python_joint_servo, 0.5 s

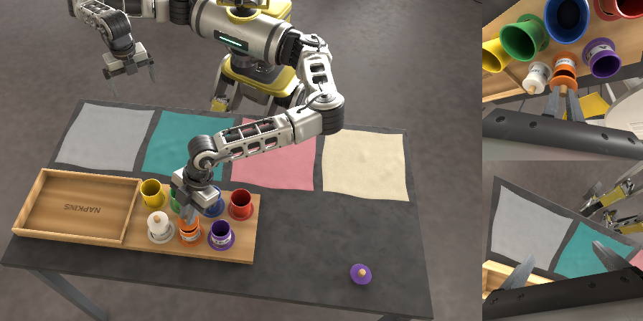R joints 100 55 -75 123 108 -106 11, 341 -200 172, 0 0 -100, -87 50 0, 110. L joints 109 33 -108 78 95 -67 34, 601 172 129, 37 -8 -93, 20 98 -1, 15. Torso joints 304. Base. Camera 902 507 1003, -49 -29 -82, -51 86 0
right.servo_j([1.741, 0.956, -1.303, 2.143, 1.880, -1.852, 0.194])
right.gripper.move(0.110)
left.servo_j([1.897, 0.573, -1.882, 1.362, 1.661, -1.176, 0.588])
left.gripper.move(0.015)
torso.move(0.304)
base.move(0.000, 0.000, 0.000)

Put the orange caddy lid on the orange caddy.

left.servo_j([1.879, 0.574, -1.886, 1.373, 1.643, -1.156, 0.603])
left.gripper.move(0.008)
